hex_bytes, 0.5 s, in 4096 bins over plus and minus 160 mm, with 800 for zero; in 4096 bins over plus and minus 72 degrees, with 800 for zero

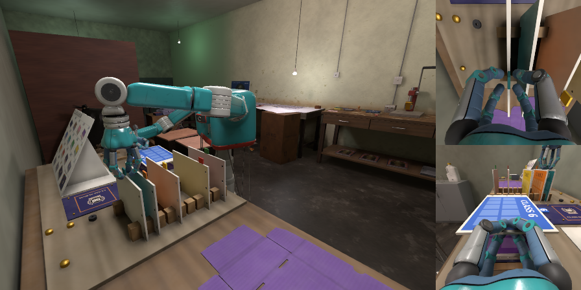R -355 319 955, 64 5 -77, -57 70 -43, 4, tips 0 -7 122, 7 0 123, 0 10 123, -10 0 123. L -259 238 521, -1 100 0, 7 0 100, 24, tips 0 19 123, 19 0 123, 0 -19 123, -19 0 123. Base. Camera 410, 0 30 95, 100 1 0

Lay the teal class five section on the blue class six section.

79A860807800800800FFF80080080080080080080080080080080080080880589F800800800F0B80079880A7798008018008848018798007FC800800800
